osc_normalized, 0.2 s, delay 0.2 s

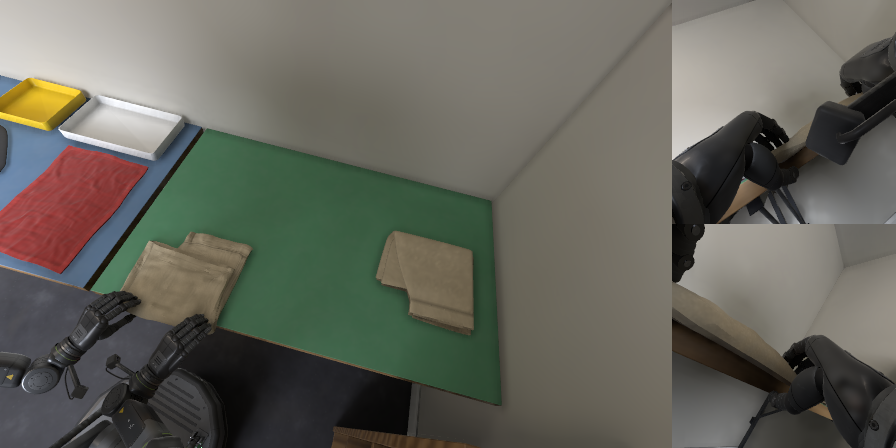R 379 -111 2, 87 -21 -45, 43 -10 90, 39, tips 16 18 125, 21 73 126, 4 72 126, -13 73 122, -28 90 109. L 337 69 2, 87 -21 -45, -44 10 -89, 39, tips 15 -19 125, 21 -73 126, 4 -72 126, -12 -72 122, -27 -74 109. Base. Camera 303 -453 885, 52 15 -84, 43 -89 11

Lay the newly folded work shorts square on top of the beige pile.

[0.000, -0.001, 0.039, 0.007, 0.020, 0.001, 0.50, 0.004, 0.022, 0.000, 0.000, -0.020, 0.000, -0.003, -0.016, 0.000, 0.000, -0.019, 0.000, 0.000, 0.000, 0.000, 0.001, -0.007, 0.035, 0.005, 0.018, -0.001, 0.50, 0.000, -0.017, 0.000, 0.000, 0.020, 0.000, 0.000, 0.018, 0.000, 0.000, 0.016, 0.000, 0.000, 0.017, 0.000, 0.000, 0.000, 0.000]
